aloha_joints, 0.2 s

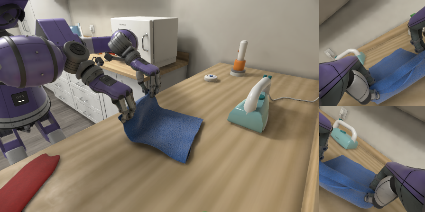R joints 132 4 -96 99 50 -74 91, 529 167 81, 19 12 -97, 95 24 22, 2, tips 19 34 124, 20 52 124, 6 50 125, -13 48 122. L joints 74 86 -34 135 51 -72 67, 484 319 83, 23 -2 -97, -95 -24 -22, 6, tips 16 -28 125, 22 -50 126, 7 -50 125, -12 -45 120. Torso joints 357. Camera 907 -120 371, -57 66 -49, 76 65 -1
[1.283, 1.493, -0.591, 2.349, 0.884, -1.250, 1.169, 0.07, 0.016, -0.028, 0.125, 0.022, -0.050, 0.126, 0.007, -0.050, 0.125, -0.012, -0.045, 0.120, 2.312, 0.066, -1.678, 1.724, 0.872, -1.298, 1.588, 0.02, 0.019, 0.034, 0.124, 0.020, 0.052, 0.124, 0.006, 0.050, 0.125, -0.013, 0.048, 0.122, 0.357]

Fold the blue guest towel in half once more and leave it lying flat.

[1.350, 1.378, -0.565, 2.234, 0.909, -1.324, 1.048, 0.00, 0.021, -0.074, 0.103, 0.018, -0.025, 0.113, 0.005, -0.037, 0.118, -0.011, -0.042, 0.119, 2.318, 0.040, -1.650, 1.590, 0.911, -1.250, 1.484, 0.00, 0.020, 0.074, 0.103, 0.020, 0.032, 0.114, 0.005, 0.038, 0.118, -0.013, 0.048, 0.122, 0.357]
